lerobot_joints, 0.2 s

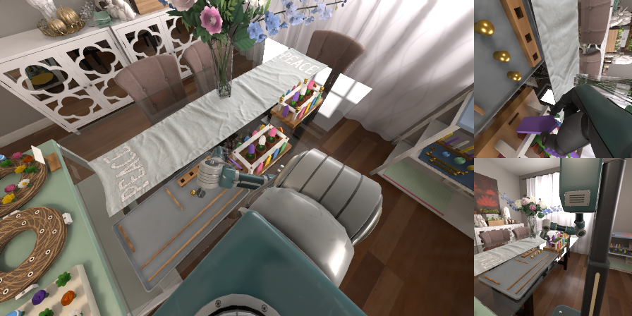R joints -6 29 -27 125 -26 -104 13, 352 -270 142, -23 -68 -69, 97 -12 -21, 17, tips 16 24 125, 15 68 125, 7 45 63, -10 42 56, -22 41 51. Torso joints 811. Base. Head -46 60. Camera 98 -51 755, 34 -36 -87, -72 -69 0
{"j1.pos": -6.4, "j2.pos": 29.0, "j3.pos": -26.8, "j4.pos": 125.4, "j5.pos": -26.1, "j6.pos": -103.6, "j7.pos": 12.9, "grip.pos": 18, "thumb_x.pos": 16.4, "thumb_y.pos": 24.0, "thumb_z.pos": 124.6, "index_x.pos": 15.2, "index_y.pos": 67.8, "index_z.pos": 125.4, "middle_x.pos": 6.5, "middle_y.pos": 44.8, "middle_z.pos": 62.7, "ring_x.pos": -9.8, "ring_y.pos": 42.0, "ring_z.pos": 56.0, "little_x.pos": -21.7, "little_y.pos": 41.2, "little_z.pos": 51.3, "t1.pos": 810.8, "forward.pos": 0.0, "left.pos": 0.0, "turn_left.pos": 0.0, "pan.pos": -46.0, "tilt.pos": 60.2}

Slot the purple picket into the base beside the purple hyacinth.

{"j1.pos": -7.6, "j2.pos": 29.7, "j3.pos": -25.8, "j4.pos": 124.2, "j5.pos": -25.4, "j6.pos": -101.4, "j7.pos": 14.0, "grip.pos": 2, "thumb_x.pos": 17.4, "thumb_y.pos": 37.8, "thumb_z.pos": 121.5, "index_x.pos": 16.9, "index_y.pos": 54.8, "index_z.pos": 122.2, "middle_x.pos": 6.6, "middle_y.pos": 44.8, "middle_z.pos": 62.6, "ring_x.pos": -9.9, "ring_y.pos": 42.1, "ring_z.pos": 55.6, "little_x.pos": -21.4, "little_y.pos": 41.2, "little_z.pos": 51.3, "t1.pos": 810.8, "forward.pos": 0.0, "left.pos": 0.0, "turn_left.pos": 0.0, "pan.pos": -46.0, "tilt.pos": 60.2}
